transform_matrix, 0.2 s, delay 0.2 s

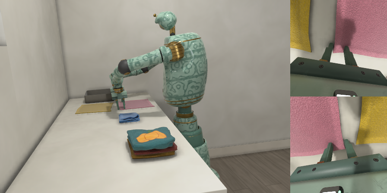R 523 -195 815, -7 -4 -100, 97 24 -8, 36. L 466 16 814, -7 -2 -100, -97 -22 7, 34. Base. Camera 102 1774 1282, 10 -97 -22, -99 -9 -6
right matrix: -0.241 0.968 -0.075 0.523 0.970 0.239 -0.037 -0.195 -0.018 -0.081 -0.997 0.815; gripper: 0.036
left matrix: 0.225 -0.972 -0.067 0.466 -0.974 -0.224 -0.016 0.016 0.000 0.068 -0.998 0.814; gripper: 0.034
base: 0.000 0.000 0.000

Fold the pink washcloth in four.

right matrix: -0.241 0.968 -0.075 0.518 0.970 0.239 -0.037 -0.197 -0.017 -0.082 -0.996 0.813; gripper: 0.026
left matrix: 0.224 -0.972 -0.068 0.462 -0.975 -0.224 -0.017 0.015 0.001 0.070 -0.998 0.811; gripper: 0.025
